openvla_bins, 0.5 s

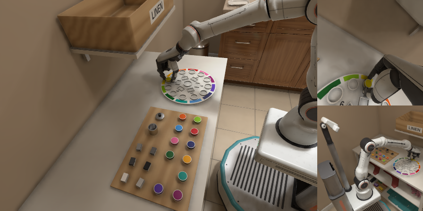R 51 -153 967, 11 68 72, -84 -32 43, 18, tips 22 38 177, 22 90 179, 9 64 89, -15 61 79, -31 60 72. Camera 1438, -11 -68 -72

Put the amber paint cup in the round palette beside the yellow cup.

126 116 107 128 126 126 80 128 114 128 127 145 127 128 127 138 129 124 134 128 125 135
